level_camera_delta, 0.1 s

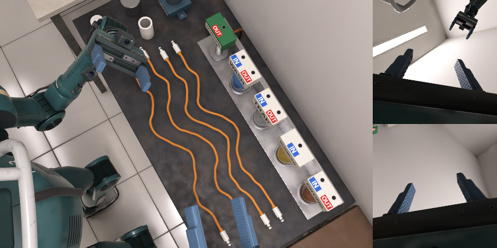R 42 600 12, -22 3 98, -76 -63 -15, 83. L -117 706 256, 27 -65 -71, 80 56 -21, 83. Base. Camera 1140, 0 97 23, 100 0 0

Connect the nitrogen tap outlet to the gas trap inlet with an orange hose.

R499506515506491531498 L515497512476511518498 B500500500
